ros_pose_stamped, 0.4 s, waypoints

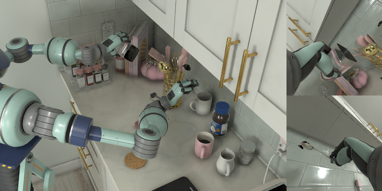R 553 -637 296, 67 -74 4, -25 -17 95, 0, tips 15 39 124, 24 51 126, 6 53 125, -10 44 55. L 628 -267 360, 73 -12 -67, -58 39 -71, 68, tips 15 -8 124, 21 -91 125, 3 -91 125, -13 -91 121. Camera -690 -847 1197, 74 27 -61, 34 -94 0
right_pose: {position: {x: 0.5529, y: -0.6366, z: 0.2960}, orientation: {x: 0.678, y: 0.147, z: 0.356, w: 0.626}}
right_gripper: {position: 0.0000}
right_thumb: {thumb_x: 0.0153, thumb_y: 0.0393, thumb_z: 0.1243}
right_index: {index_x: 0.0245, index_y: 0.0512, index_z: 0.1260}
right_middle: {middle_x: 0.0060, middle_y: 0.0529, middle_z: 0.1250}
right_ring: {ring_x: -0.0101, ring_y: 0.0435, ring_z: 0.0554}
left_pose: {position: {x: 0.6284, y: -0.2669, z: 0.3597}, orientation: {x: -0.482, y: 0.776, z: -0.269, w: 0.305}}
left_gripper: {position: 0.0678}
left_thumb: {thumb_x: 0.0154, thumb_y: -0.0084, thumb_z: 0.1244}
left_index: {index_x: 0.0206, index_y: -0.0912, index_z: 0.1254}
left_middle: {middle_x: 0.0031, middle_y: -0.0912, middle_z: 0.1253}
left_ring: {ring_x: -0.0127, ring_y: -0.0910, ring_z: 0.1212}

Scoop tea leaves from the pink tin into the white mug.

right_pose: {position: {x: 0.5741, y: -0.6803, z: 0.2745}, orientation: {x: 0.686, y: 0.124, z: 0.319, w: 0.642}}
right_thumb: {thumb_x: 0.0188, thumb_y: 0.0579, thumb_z: 0.1170}
right_index: {index_x: 0.0217, index_y: 0.0423, index_z: 0.1227}
right_middle: {middle_x: 0.0053, middle_y: 0.0433, middle_z: 0.1197}
right_ring: {ring_x: -0.0101, ring_y: 0.0426, ring_z: 0.0563}
left_pose: {position: {x: 0.6284, y: -0.2668, z: 0.3598}, orientation: {x: -0.482, y: 0.776, z: -0.269, w: 0.305}}
left_gripper: {position: 0.0530}
left_thumb: {thumb_x: 0.0166, thumb_y: -0.0409, thumb_z: 0.1187}
left_index: {index_x: 0.0200, index_y: -0.0737, index_z: 0.1254}
left_middle: {middle_x: 0.0039, middle_y: -0.0821, middle_z: 0.1246}
left_ring: {ring_x: -0.0123, ring_y: -0.0875, ring_z: 0.1213}
